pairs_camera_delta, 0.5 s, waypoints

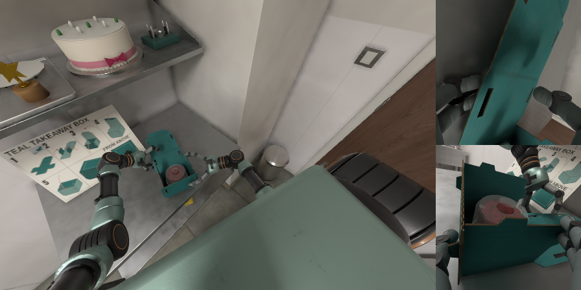R -137 116 705, -97 20 12, -17 -95 26, 126, tips 0 -72 146, 12 72 147, -12 71 146. L -337 66 801, 44 -4 90, 44 -86 -25, 58, tips 0 38 136, 12 -38 137, -12 -37 138. Base. Camera 725, 0 -59 -81

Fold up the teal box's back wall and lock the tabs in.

R: position x=-8 y=+7 z=+1 rotation rx=+1.4 ry=+4.3 rz=-3.0 grip=-16 thumb thumb_x=+0 thumb_y=+3 thumb_z=+0 index index_x=+0 index_y=-12 index_z=+2 middle middle_x=+0 middle_y=+0 middle_z=+0 | L: position x=+12 y=-15 z=-22 rotation rx=+14.6 ry=+2.6 rz=+9.0 grip=-1 thumb thumb_x=+0 thumb_y=+0 thumb_z=-1 index index_x=+0 index_y=+0 index_z=+0 middle middle_x=+0 middle_y=+0 middle_z=+0 | base forward=+0 left=+0 turn_left=+0.0
